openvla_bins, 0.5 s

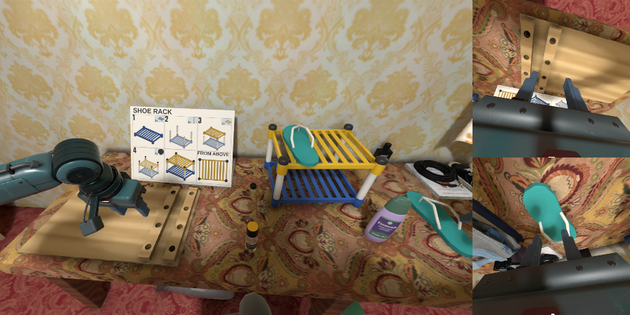R 669 176 535, 13 43 89, -96 -18 22, 38. L -260 135 485, 2 62 79, -100 -4 6, 50. Base. Camera 562, 0 -80 -60

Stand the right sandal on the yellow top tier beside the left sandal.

111 105 162 128 133 132 87 128 128 128 128 128 128 115 128 128 128
